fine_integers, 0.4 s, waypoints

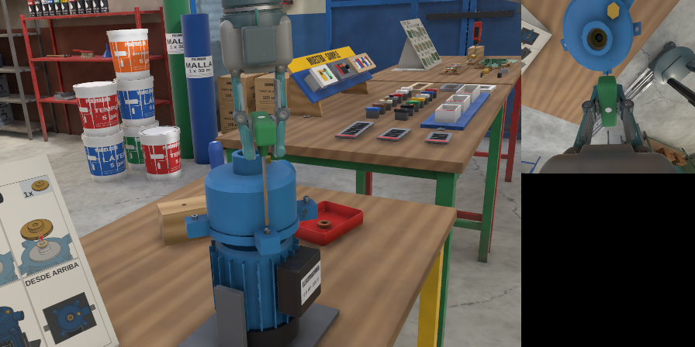R 765 221 311, -3 0 -100, -80 -60 2, 20. Base. Camera 490 680 451, 50 -81 -31, -86 -51 -5
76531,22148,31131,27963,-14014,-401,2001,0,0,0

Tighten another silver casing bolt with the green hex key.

76531,22148,30731,31176,436,-271,1176,0,-13,1
